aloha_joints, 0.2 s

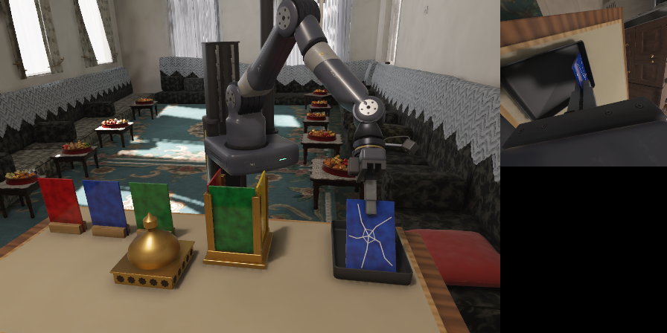R joints -9 53 73 -48 35 -10, 696 1 128, 50 -35 -79, 64 -46 61, 3. Torso joints 525. Base. Camera 1194 -503 474, -86 39 -34, 42 91 -3
[-0.152, 0.932, 1.266, -0.843, 0.606, -0.171, 0.03, 0.525, 0.000, 0.000, 0.000]

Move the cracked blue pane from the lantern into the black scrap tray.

[-0.144, 0.955, 1.245, -0.842, 0.602, -0.176, 0.17, 0.525, 0.000, 0.000, 0.000]
